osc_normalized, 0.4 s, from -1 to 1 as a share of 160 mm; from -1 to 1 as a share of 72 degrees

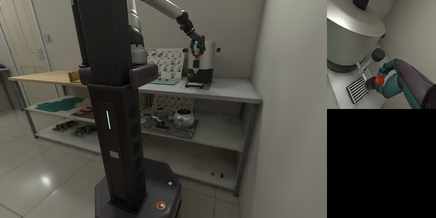R 495 -230 1006, -1 1 -100, 50 -87 -1, 22, tips 15 27 124, 24 63 125, 6 65 125, -10 43 56, -22 42 51. Base. Camera -598 -419 1044, 86 35 -37, 37 -93 -2

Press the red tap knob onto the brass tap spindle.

[-0.010, 0.005, -0.050, 0.000, 0.000, 0.000, 0.87, 0.000, 0.000, 0.000, 0.000, 0.000, 0.000, 0.000, 0.000, 0.000, 0.001, 0.005, -0.008, 0.000, 0.000, 0.000, 0.000, 0.000, 0.000]
